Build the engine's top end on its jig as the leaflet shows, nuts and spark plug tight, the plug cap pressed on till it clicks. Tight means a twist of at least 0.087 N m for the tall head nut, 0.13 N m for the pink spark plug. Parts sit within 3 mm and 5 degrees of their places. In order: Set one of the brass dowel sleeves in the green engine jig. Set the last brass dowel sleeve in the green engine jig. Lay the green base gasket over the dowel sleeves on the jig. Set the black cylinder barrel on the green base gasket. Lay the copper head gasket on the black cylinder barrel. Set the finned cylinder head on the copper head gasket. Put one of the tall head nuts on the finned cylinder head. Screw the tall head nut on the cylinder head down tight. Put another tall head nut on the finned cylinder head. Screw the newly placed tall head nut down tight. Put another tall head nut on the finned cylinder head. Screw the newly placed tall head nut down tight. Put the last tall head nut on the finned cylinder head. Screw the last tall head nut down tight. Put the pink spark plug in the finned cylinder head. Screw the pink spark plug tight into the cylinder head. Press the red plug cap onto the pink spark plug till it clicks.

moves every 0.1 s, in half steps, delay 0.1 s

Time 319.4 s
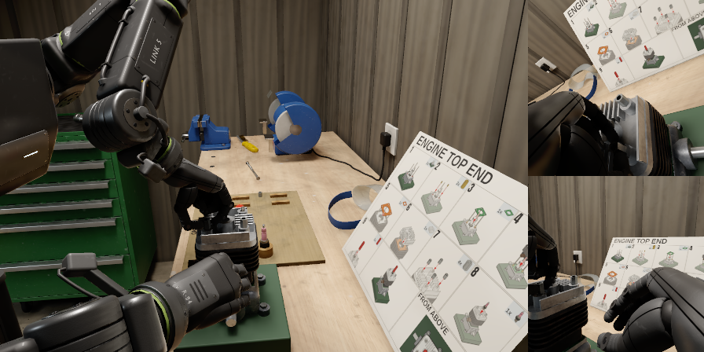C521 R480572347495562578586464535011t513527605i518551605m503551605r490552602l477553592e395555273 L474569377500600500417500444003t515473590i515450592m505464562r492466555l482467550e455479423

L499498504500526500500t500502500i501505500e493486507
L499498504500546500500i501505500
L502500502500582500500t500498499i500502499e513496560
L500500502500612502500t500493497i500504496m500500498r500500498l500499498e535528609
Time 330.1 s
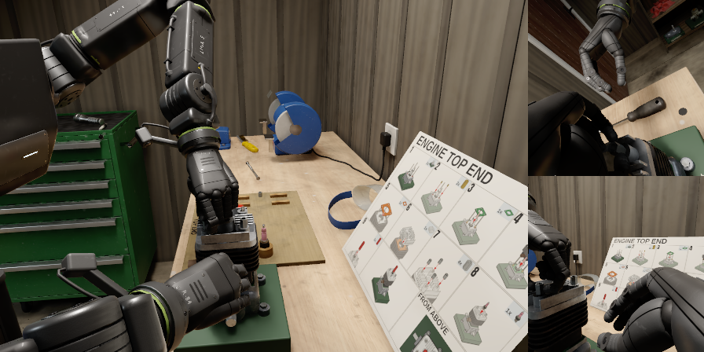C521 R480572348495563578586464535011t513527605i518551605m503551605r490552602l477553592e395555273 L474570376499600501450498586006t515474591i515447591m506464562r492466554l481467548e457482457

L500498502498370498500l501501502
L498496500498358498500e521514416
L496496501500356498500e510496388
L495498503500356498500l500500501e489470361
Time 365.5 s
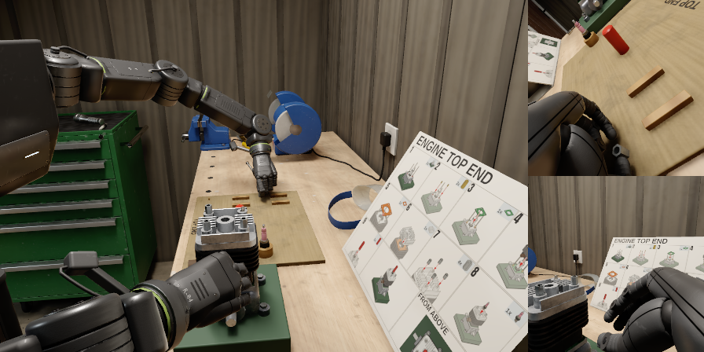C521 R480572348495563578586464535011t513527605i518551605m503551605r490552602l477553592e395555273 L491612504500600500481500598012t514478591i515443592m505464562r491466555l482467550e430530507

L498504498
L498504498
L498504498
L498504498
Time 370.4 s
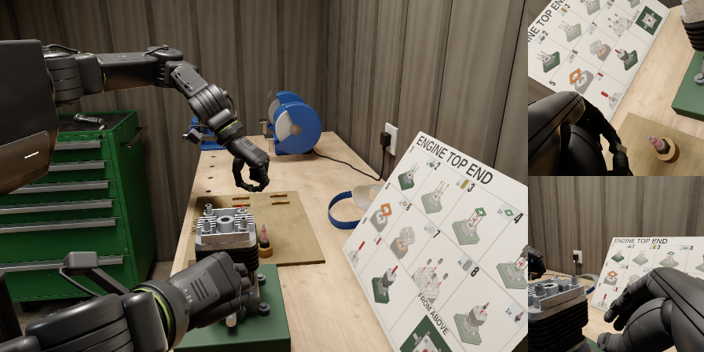C521 R480572348495563578586464535011t513527605i518551605m503551605r490552602l477553592e395555273 L488578430500600500406500533002t515473590i516454592m505463554r492465548l482465544e436519504

L493456394500452500500e611468394
L493456394500452500500e606438377
L493456394500452500500e596396358
L494458397500450500500e575368338
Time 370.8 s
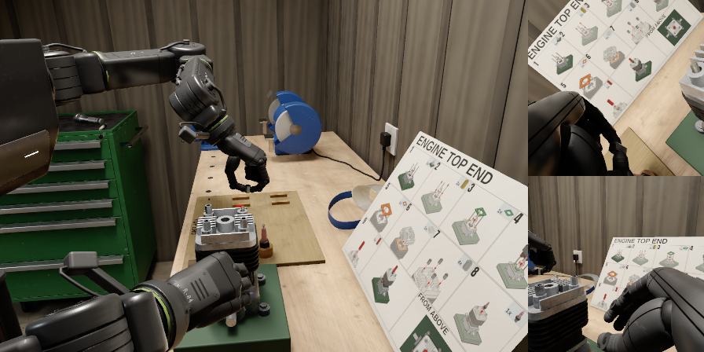C521 R480572348495563578586464535011t513527605i518551605m503551605r490552602l477553592e395555273 L488571412500600500400500506002t515473590i516454592m505463554r492465548l482465544e454511485

L494454399502450498500e551358327
L495460405502452498500e528376328
L494484427500464498500e511414364
L497512454500478500500e503450403
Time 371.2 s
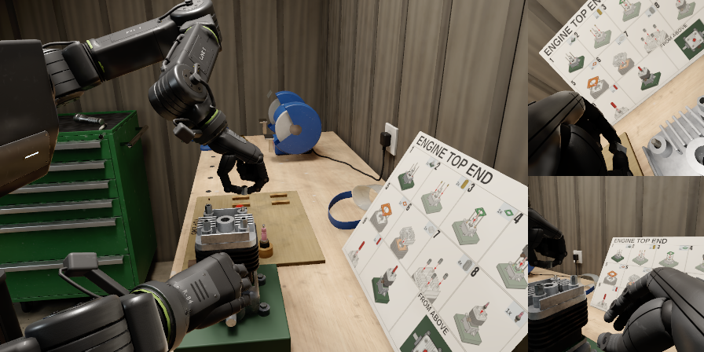C521 R480572347495562578586464535011t513527605i518551605m503551605r490552602l477553592e395555273 L487564396500600500403500478002t515473590i516454592m505463554r492465548l482465544e461490458

L497524483e502482447
L498516498t499496499i501505497e501494476
hold
hold
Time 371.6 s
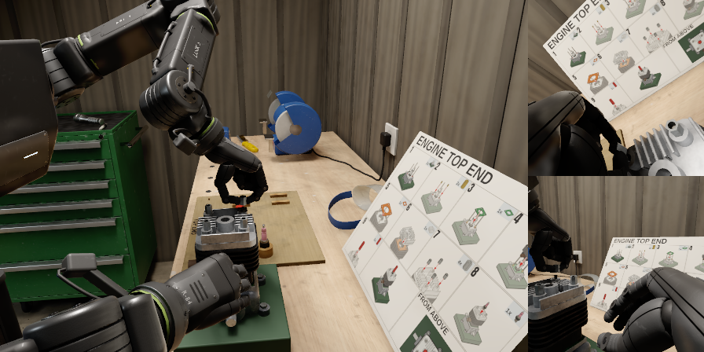C521 R480572347495563578586464535011t513527605i518551605m503551605r490552602l477553592e395555273 L487567391500600501404500471002t514473590i516454592m505463554r492465548l482465544e461487452

hold
L498500502
L498504502
L497508504e501500494
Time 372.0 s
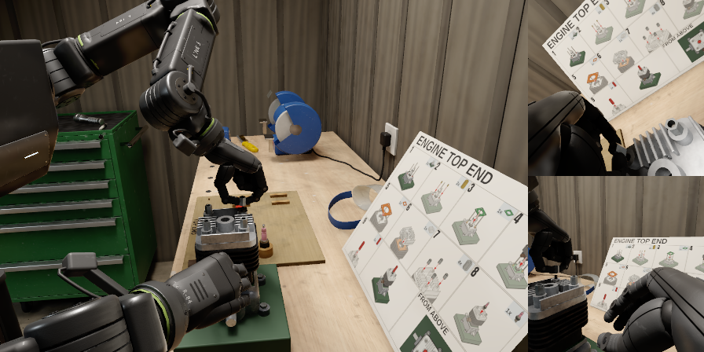C521 R480572347495562578586464535011t513527605i518551605m503551605r490552602l477553592e395555273 L487567391500600500404500471002t513473590i516454592m505463554r492465548l482465544e461487452

L497512505e500496492
L497510505500498500500
hold
hold
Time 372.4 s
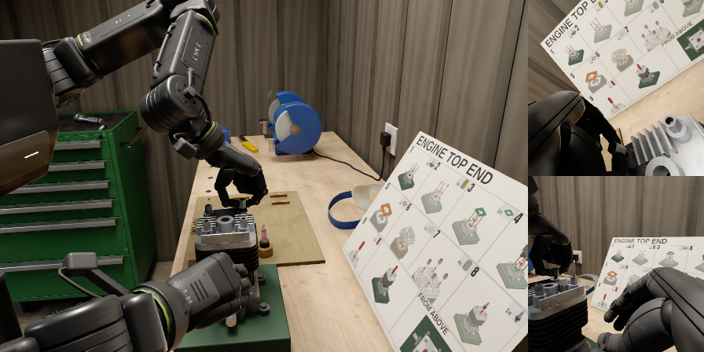C521 R480572347495562578586464535011t513527605i518551605m503551605r490552602l477553592e395555273 L487569392500600500404500471002t513473590i516454591m505463554r492465548l482465544e461487451

L497504504500500500500
hold
hold
L498498502
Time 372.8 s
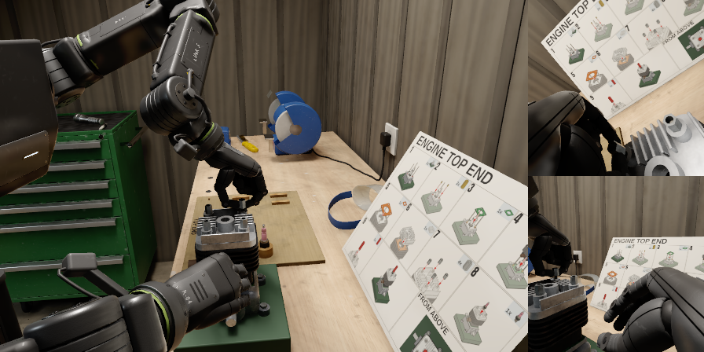C521 R480572347495562578586464535011t513527605i518551605m503551605r490552602l477553592e395555273 L487569392500600500404500471001t513473590i516455591m505463554r492465548l482465544e461487450

L498494502t502496499i501504499e495486493
L498490502e490476490
L498488502e488474487
hold
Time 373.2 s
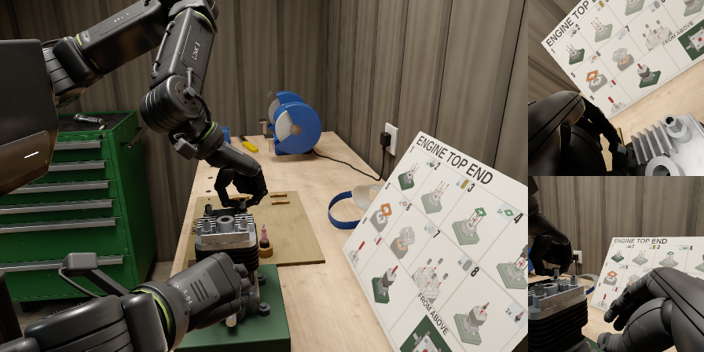C521 R480572347495562578586464535011t513527605i518551605m503551605r490552602l477553592e395555273 L487568392500600500404500471002t514473590i516454592m505463554r492465548l482465544e460484449

hold
hold
hold
hold
hold
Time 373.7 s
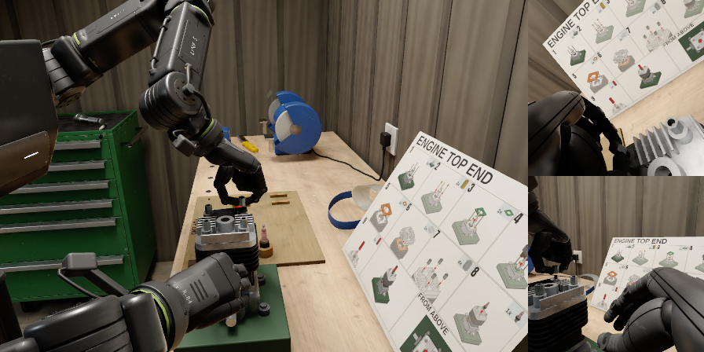C521 R480572347495562578586464535011t513527605i518551605m503551605r490552602l477553592e395555273 L487567392500600501404500471002t514473590i516454592m505463554r492465548l482465544e459483449

L497498504
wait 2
L499500506
L499504506
L498508508
L499510506
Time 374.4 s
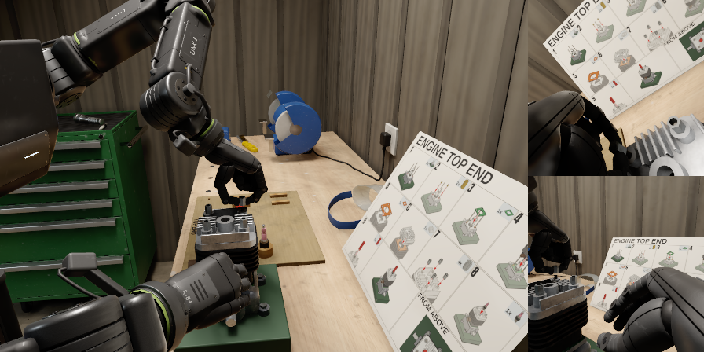C521 R480572347495562578586464535011t513527605i518551605m503551605r490552602l477553592e395555273 L487568392500600501404500471002t514473590i516454592m505463554r492465548l482465544e459483449

L499512504
hold
hold
hold
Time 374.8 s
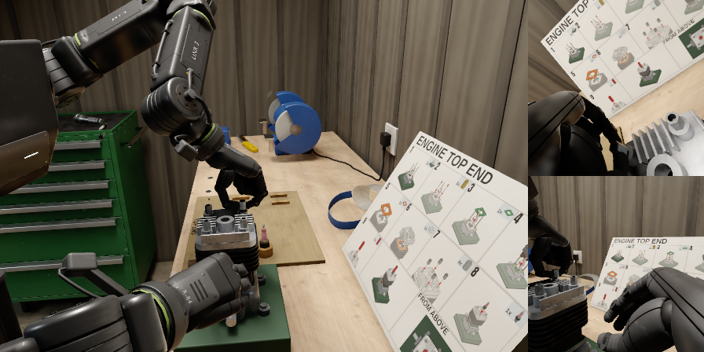C521 R480572347495562578586464535011t513527605i518551605m503551605r490552602l477553592e395555273 L487569392500600501404500471002t515473590i516455592m505463554r492465548l482465544e460484449

L500500502500542500500t500494497i500505497
L500502500500584502500t501492497i501507496e498526583
L502500500500618502500m500499499r500499499l500500499e494548623
L502500500498630500500t501491497i501508496e488564632
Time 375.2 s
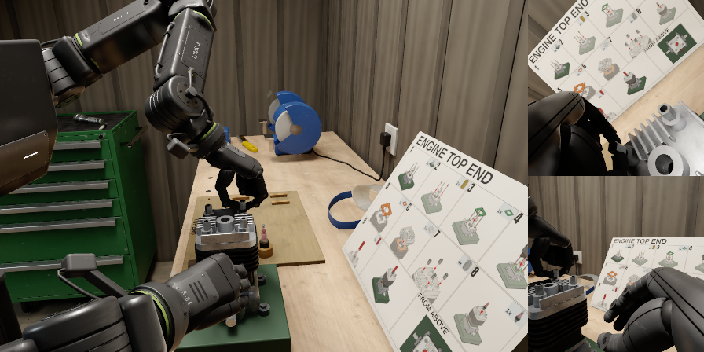C521 R480572347495562578586464535011t513527605i518551605m503551605r490552602l477553592e395555273 L487570392499600501400499506001t514472590i517455592m505463554r492464548l482465544e459487459

L502500500498632500500e481558616
L500500498498632500500e480550592
L498500498498626500500
L500500498496616499500e490524539
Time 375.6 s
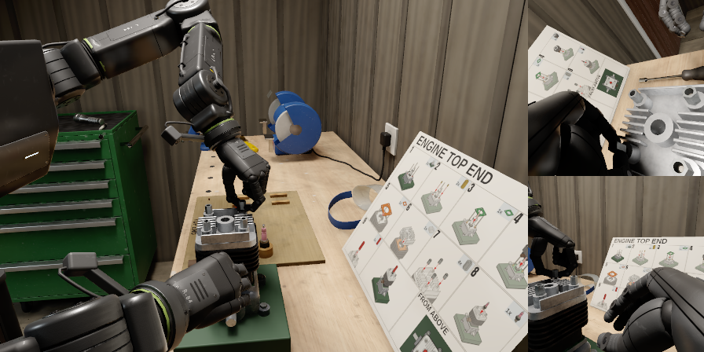C521 R480572347495563578586464535011t513527605i518551605m503551605r490552602l477553592e395555273 L488570391499600503431497572001t515472590i516454592m505462553r492464548l481465543e456495475

L500500498494610499500
L500500498494610499500
L498500498496614501500
L496500497496622501500
